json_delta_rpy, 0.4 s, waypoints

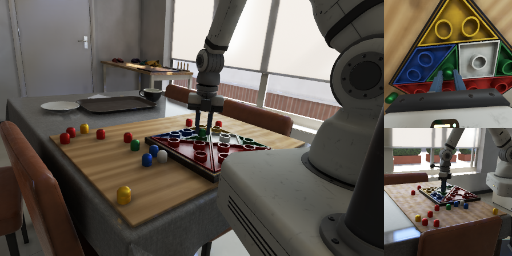R 507 97 60, 0 0 -100, -35 -94 0, 25. Camera -200 398 321, 89 -33 -32, -32 -94 9

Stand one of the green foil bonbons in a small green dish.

{"arm": {"position": {"x": -0.7, "y": 0.1, "z": -3.3}, "rotation": {"roll": 0.0, "pitch": -0.1, "yaw": 0.0}, "grip": 0.37}}
